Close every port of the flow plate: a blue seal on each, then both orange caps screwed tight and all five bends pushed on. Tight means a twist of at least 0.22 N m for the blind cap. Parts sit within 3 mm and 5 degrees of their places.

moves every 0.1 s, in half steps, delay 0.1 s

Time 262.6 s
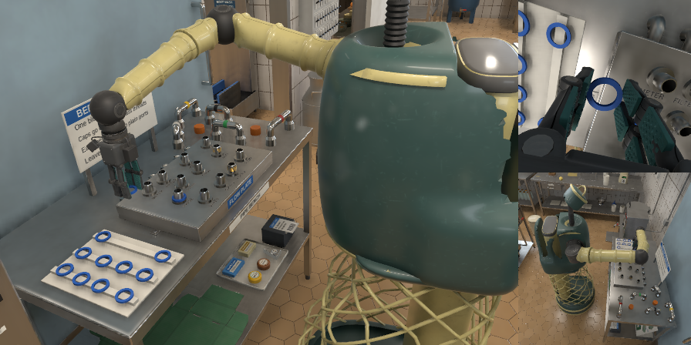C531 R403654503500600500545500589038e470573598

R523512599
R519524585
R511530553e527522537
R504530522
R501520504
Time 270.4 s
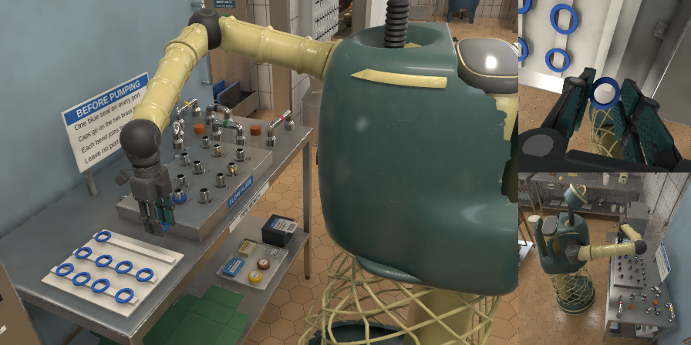C531 R432655467500600500545500589033e463568583

R545496603
R546500605
R547502603e563506598
R547504603
R545512601
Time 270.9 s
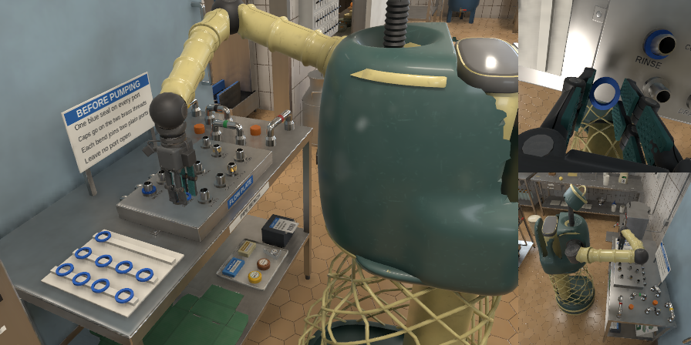C531 R445653494500600500545500589033e480567609

R542522592
R527532558
R512536524
R503526505
hold
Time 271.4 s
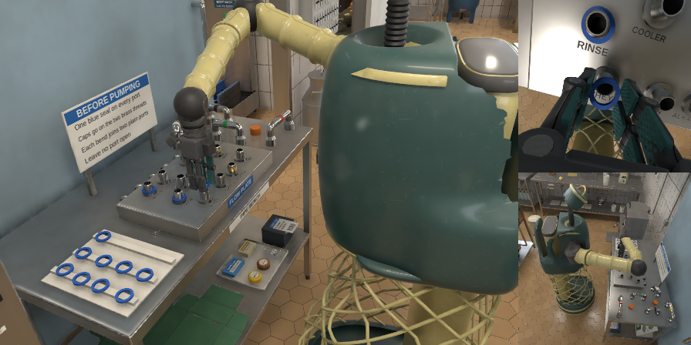C531 R452660510500600500545500589033e489570620

hold
hold
R498506499
R499514498
R499524498e494520500
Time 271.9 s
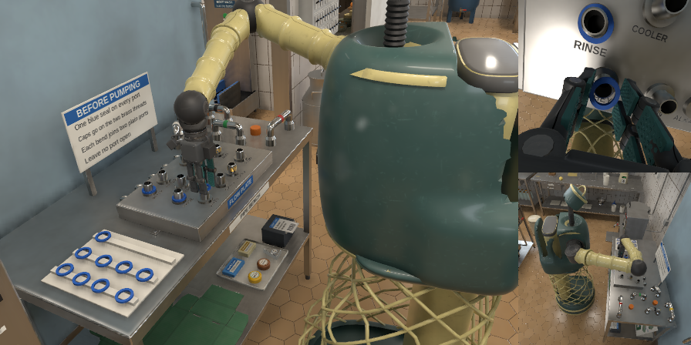C531 R452661511500600500545500589033e489571620

R499530498
R500530500
R500526500500500500513
R501514498
R501502498
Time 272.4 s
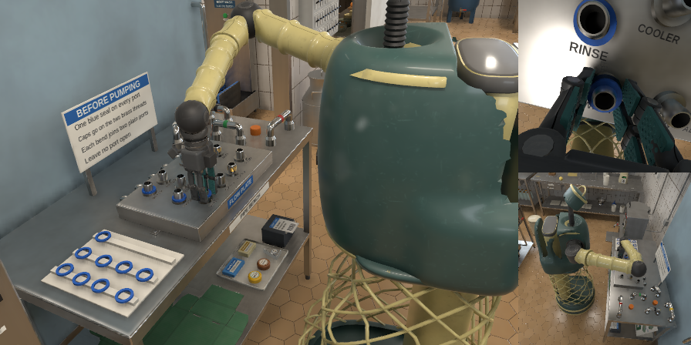C531 R452668510500600500545500589041e487575620

hold
R500500500
hold
hold
hold
R500482500
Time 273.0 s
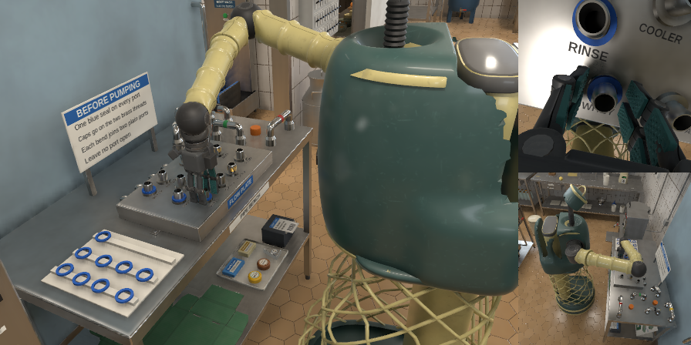C531 R452668510500600500545500589049e487575620

R496464499
R483440493
R465430485500500500504
R435448472e476482470
R413478462
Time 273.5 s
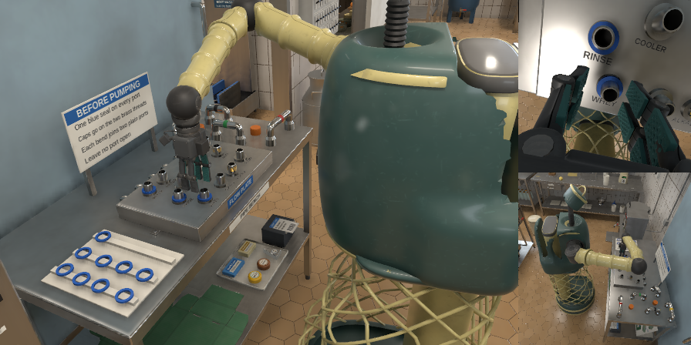C531 R444654507500600500545500589053e486568616

R399496460
R401502460
R402500458
R402500458
R397502459
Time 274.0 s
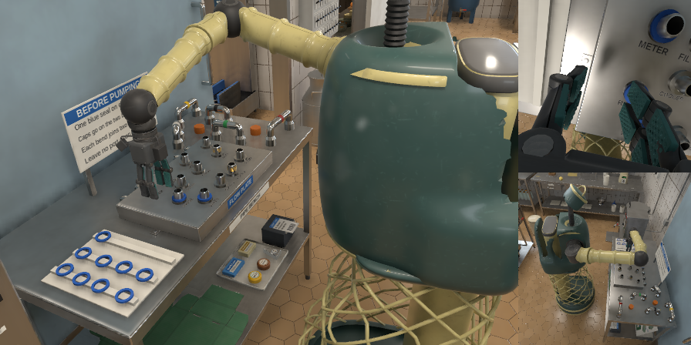C531 R420654498501600500545500589053e475569604

R397504459
R398502457e456520431
R402504458e460522432
R405518461e460530430
R418538467
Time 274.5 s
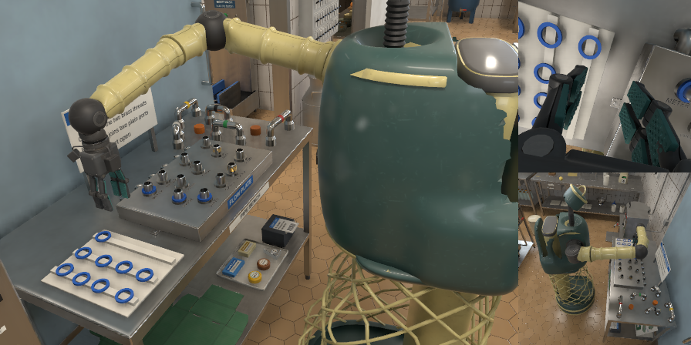C531 R390655486501600500545500589053e460575581

R450566479
R481586492
R498576501
R500550500
R501524498
